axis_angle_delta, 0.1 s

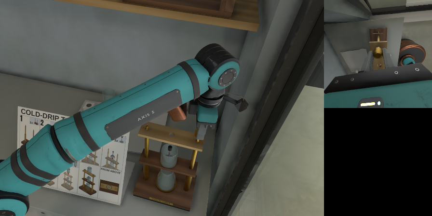R 597 -548 1145, 0 1 -100, -97 -23 -1, 27. Camera 96 -566 1691, 70 19 -69, 31 -95 5

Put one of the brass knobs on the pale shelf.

position: -0.1 -0.1 -0.7; rotation: -1.00 0.05 -0.03 0.2; gripper: 1.8
